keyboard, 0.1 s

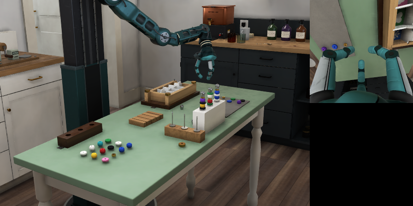R 269 509 2077, -1 100 0, -26 0 97, 40, tips 0 -28 153, 25 14 152, -24 14 152. Base. Camera 644, -1 30 95, 100 2 0

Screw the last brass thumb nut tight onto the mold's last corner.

> d8 r7 s26 e1 x1
